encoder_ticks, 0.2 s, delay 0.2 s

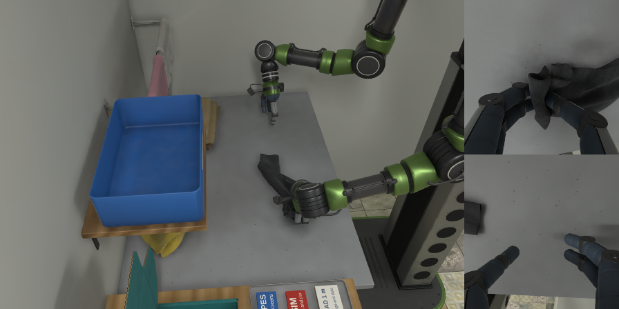R joints 22 2 90 36 -111 65, 433 -299 92, 0 0 -100, 17 -99 0, 60, tips 0 -39 145, 12 38 147, -12 37 146. L joints 4 -8 86 52 -85 78, 393 126 28, 0 -20 -98, 0 -98 20, 0, tips 0 9 143, 12 -9 145, -12 -8 145. Torso joints 717. Base. Camera 599 876 1001, -1 -73 -68, -100 4 -3
2300,2069,3067,2455,786,2790,60,0,-39,145,12,38,147,-12,37,146,2091,1958,3022,2638,1078,2935,0,0,9,143,12,-9,145,-12,-8,145,717,0,0,2048

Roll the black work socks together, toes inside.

2300,2069,3067,2455,786,2790,60,0,-39,145,12,38,146,-12,38,146,1964,1944,3106,2471,1130,3096,0,0,-9,133,12,5,139,-12,6,138,717,0,0,2048
